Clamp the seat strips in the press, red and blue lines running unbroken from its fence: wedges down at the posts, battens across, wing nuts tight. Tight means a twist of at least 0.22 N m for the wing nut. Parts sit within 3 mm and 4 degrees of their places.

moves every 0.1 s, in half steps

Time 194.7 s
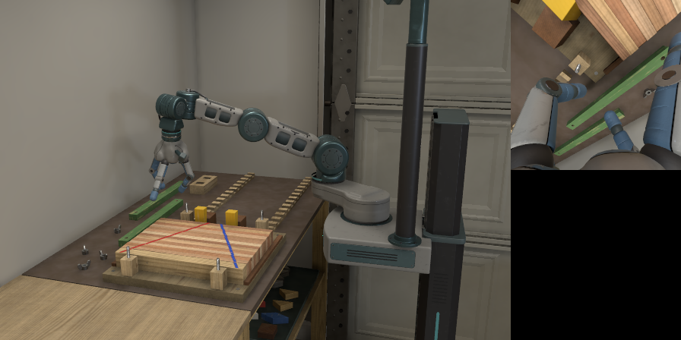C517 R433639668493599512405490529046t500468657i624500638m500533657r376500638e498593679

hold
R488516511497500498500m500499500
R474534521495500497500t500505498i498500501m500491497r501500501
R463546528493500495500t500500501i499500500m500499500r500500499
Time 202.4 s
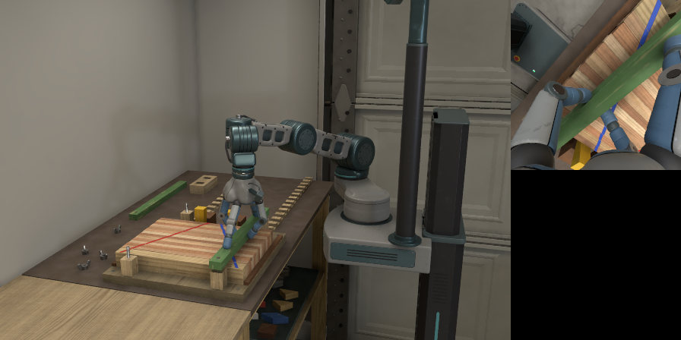C517 R490652602497600501405497531026t500478656i619500642m500523657r381500642e530597653

R500510500
R500510500
R500512500
R500512500
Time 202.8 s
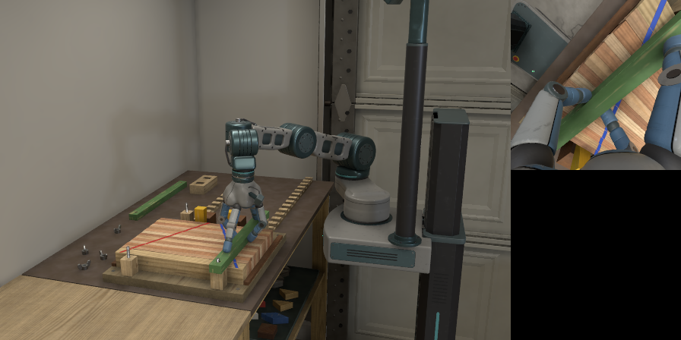C517 R490654602497600501405497531026t500478656i619500642m500523657r381500642e530600652

hold
hold
R500500500
hold
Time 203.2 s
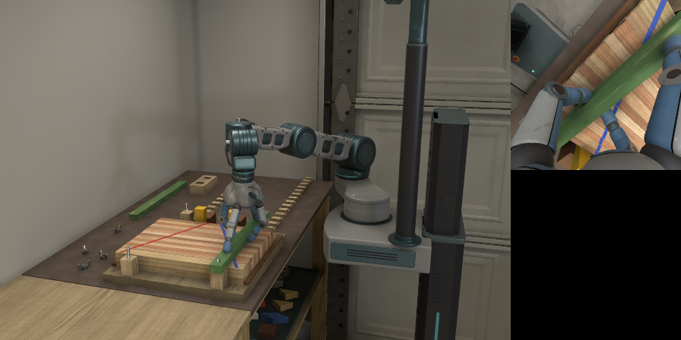C517 R490654602497600501405497531026t500478656i619500642m500523657r381500642e530600652

hold
R500500500
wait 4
Rt500511495i496500503m500480489r504500503
R500496500t500502499i499500501m500496498r501500501
R500474500t500498500i499500500m500502500r501500500
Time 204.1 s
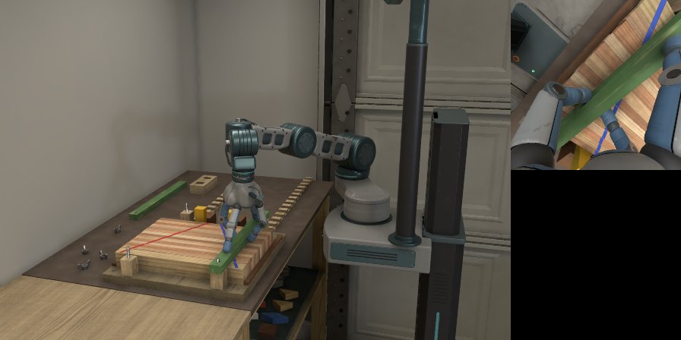C517 R490654602497600501405497531026t500478656i619500641m500523657r381500642e530599652

R499448502t500496500i499500500m500504500r501500500
R493430517t500493500i501500499m500507500r499500499
R485432539t500492500i502500499m500508500r497500499
R472456568t500494501i501500500m500506500r498500499
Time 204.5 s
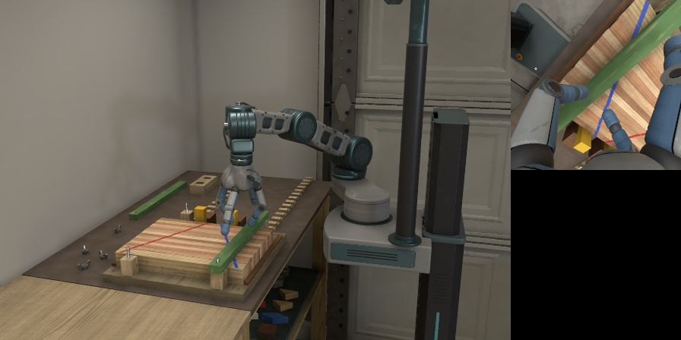C517 R489642606497600501405497531040t500471657i620500641m500530657r381500641e530587656

R461482587i501500500r497500498
R455496600500500500500i502500498r497500497
R455500603i504500497
R456500601
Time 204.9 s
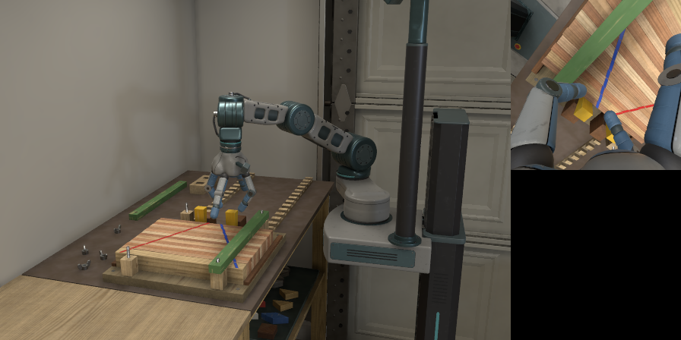C517 R480639626497600501405497531046t500467657i622500640m500533657r377500639e529585667

R456500601r499500499
R455500600
R456500601
R458500600
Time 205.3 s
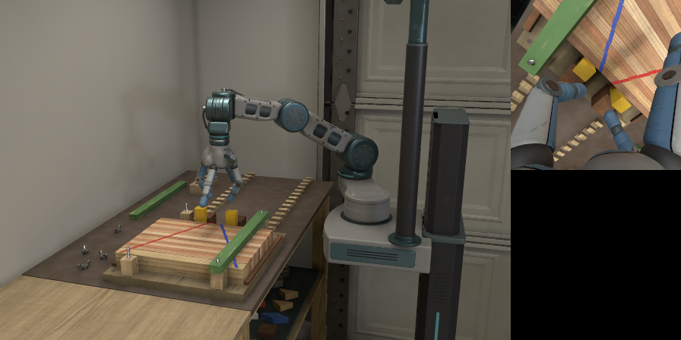C517 R471639647497600501405497531046t500467657i624500638m500533657r377500638e527585678

R456500598
R456500598
R455500600
R456498601
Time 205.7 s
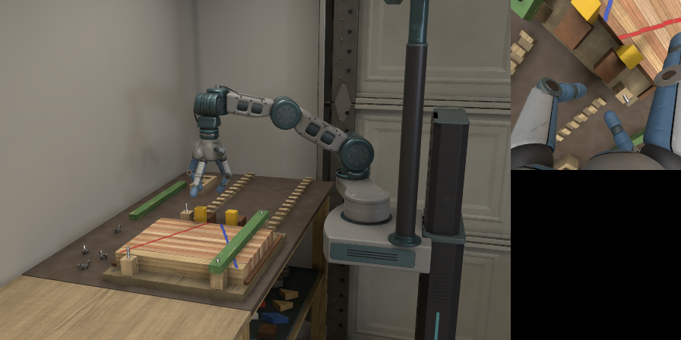C517 R463639666497600501405497530046t500467657i624500638m500533657r377500638e522585689

R456498601
R455500600
R455500600
R455502600
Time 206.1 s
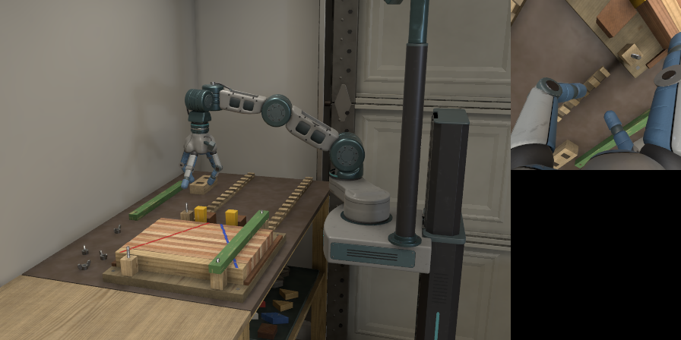C517 R453639690497600501405497531046t500467657i624500638m500533657r377500638e517585698

R458506600
R458514600503500507500
R458520600505500511500
R460526599505500513500
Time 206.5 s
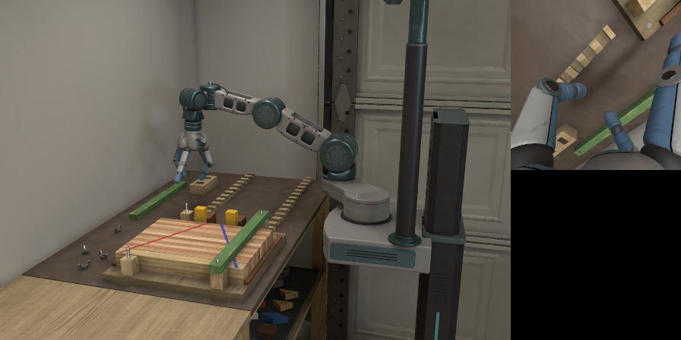C517 R444642711494600501405494530046t500467657i624500638m500533657r377500638e511589707

R463532596504500515500
R463536596506500516500
R465536593507500515500
R469530576505500513500
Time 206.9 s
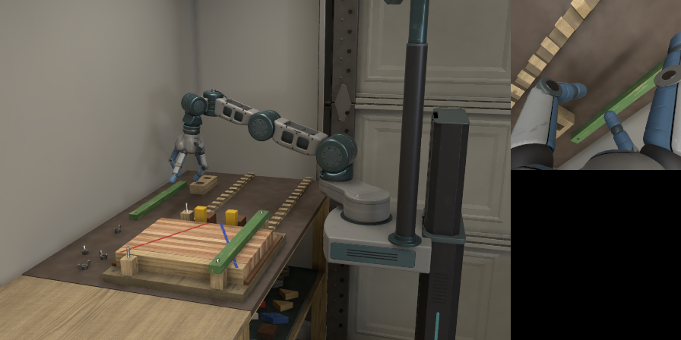C517 R436649731485599504406484530046t500467657i624500638m500533657r377500638e508602716

R476522556503500509500
R487512530503502507500
R494504508
hold
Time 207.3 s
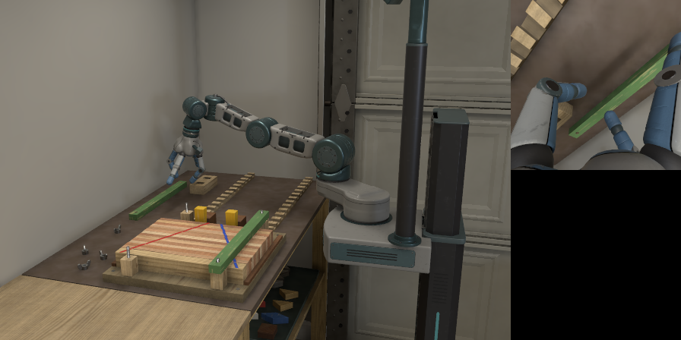C517 R433652739480598506407479530046t500467657i624500638m500533657r377500638e506608719

R500500500
R496504499t500501500
R482512497t500506498i499500501m500492497r501500501
R470522494t500501500i499500500m500499500r499500500
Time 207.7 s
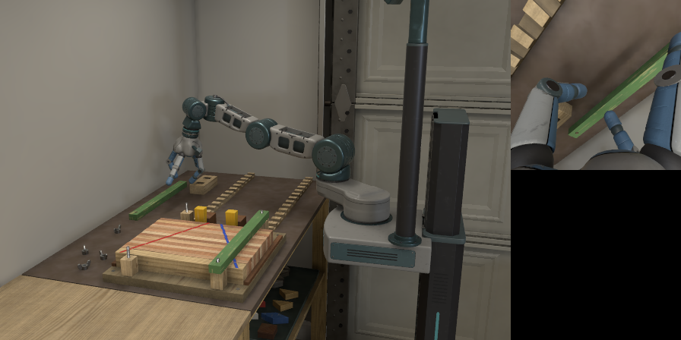C517 R432653739480598506407479530044t500469657i624500638m500532657r377500638e505609718

R470524494t500508497i498500502m500488496r502500502
R479518495t500498501i500500499m500503502r499500499
R486510500m500503502
R485510497
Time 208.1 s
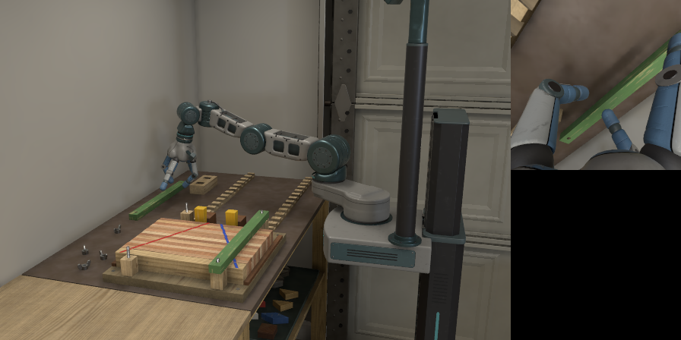C517 R427657738480598506407479530039t500471657i623500639m500528657r377500639e501613716

R481510499e476512486
R481512499m500501500e462506471
R479518495e461512451
R469526488e467516438
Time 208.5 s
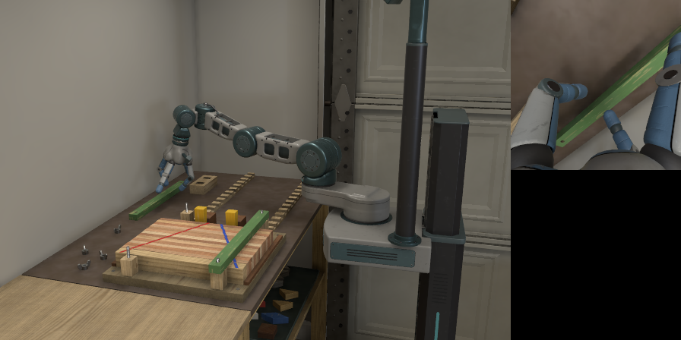C517 R423660738480598506407479530043t500469657i624500638m500531658r376500638e495614710

R466530493e476522444
R471530499e483522459
R482530502e486526471
R492526502e494524477
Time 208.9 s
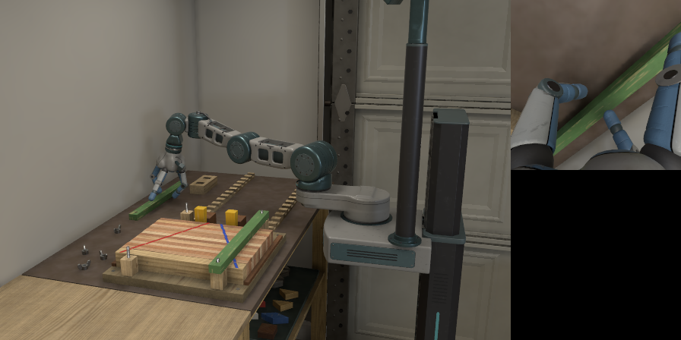C517 R417667736480598505407480530043t500469657i624500638m500531657r376500638e491617701

R496522502e498520479
R499514502
R500508500
R502508497
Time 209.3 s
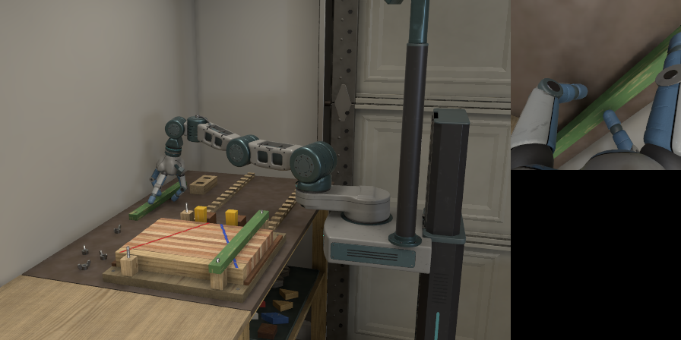C517 R416669736479598506407478530042t500469657i624500638m500530657r376500638e490619699

R504506488501500496500e495504482
R505506475498500492500m500501501e492494473
R507504459496500488500m500500501
R509502448495500487500
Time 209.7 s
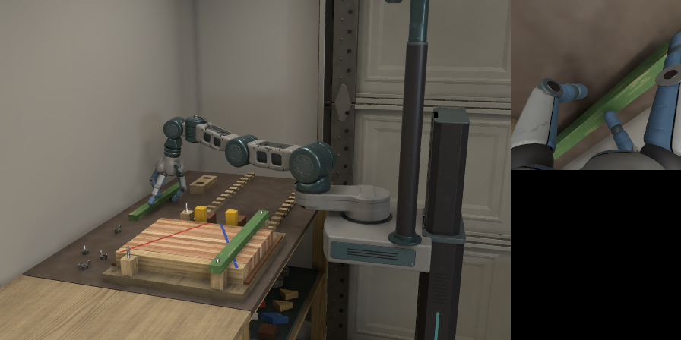C517 R417668733483598506407482531045t500469657i624500638m500533658r376500638e489617695

R509502441496500485500e486482456
R509502438495498482500m500497500
R511502435495498482500m500496500
R511504439495498487500m500495499
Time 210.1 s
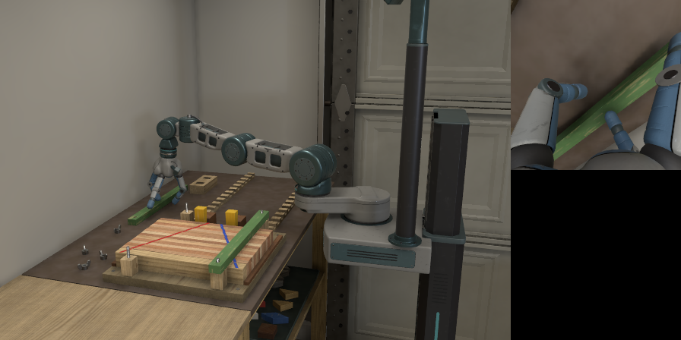C517 R419668721492600503405491531046t500469657i624500638m500534658r376500638e487614687

R511506439495498489500m500495499
R510506436497498491500m500494499
R512506438498500492500
R513506436497500493500
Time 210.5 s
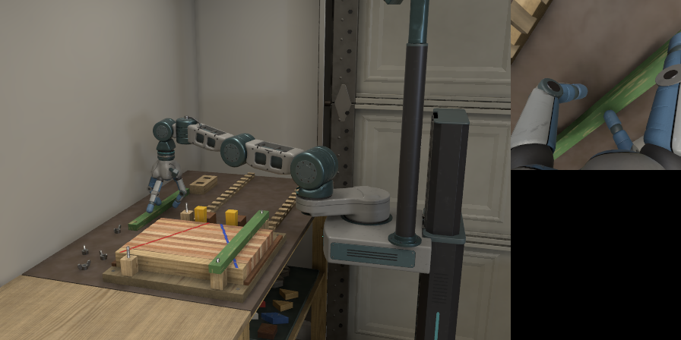C517 R421667710496600502405496531043t500469657i624500638m500531658r376500638e487613678

R512506438497498493500
R510506446497498493500
R508506457497498493500
R505506475
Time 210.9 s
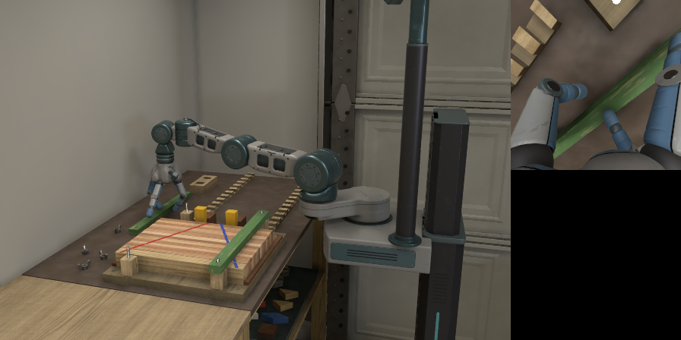C517 R423667699498600501405498531041t500469657i624500638m500529657r376500638e488612670

hold
Rm500499500
hold
R501506498m500502500
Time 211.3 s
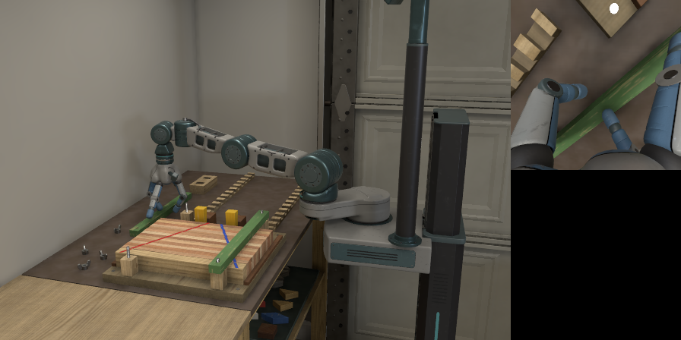C517 R423667698499600501405499531039t500469657i624500638m500527657r376500638e488612669

Rm500503501
Rm500504501
Rm500505502
R500500500m500506502
R501486503m500506502
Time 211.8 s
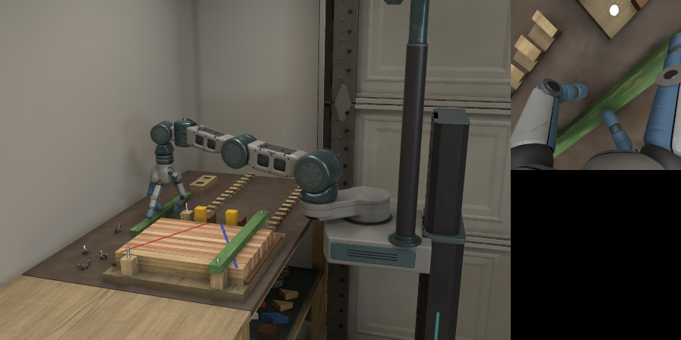C517 R423667697500600500405500530040t500469657i624500638m500529657r376500638e488611669

R504468508m500506502
R512454521506500502500
R520448534511500505500t500498500m500501500
R527446545513500506500e519502515
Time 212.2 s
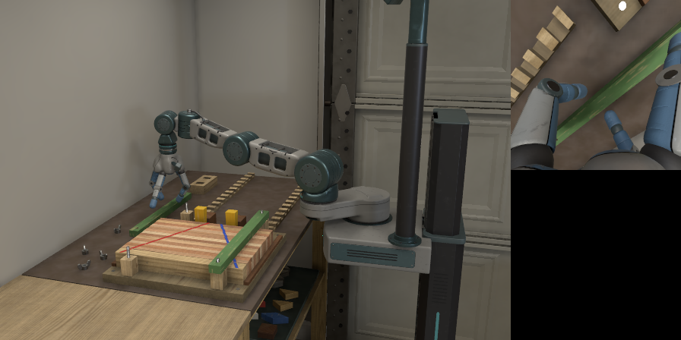C517 R426657702497600505405496530046t500468657i624500638m500533658r376500638e490609669

R531446551513500506500e521490522
R527456545511500505500e517490521
R517470529508500503500e511490515
R506486512e503492509
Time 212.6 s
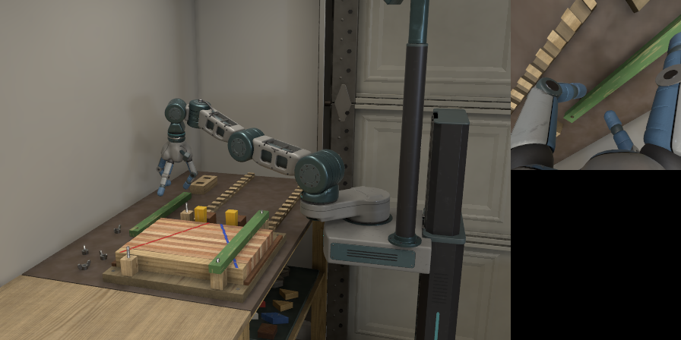C517 R431649711494599513405490530046t500467657i624500638m500533658r376500638e493607673

hold
hold
hold
R487518491496500499500t500501500m500497499
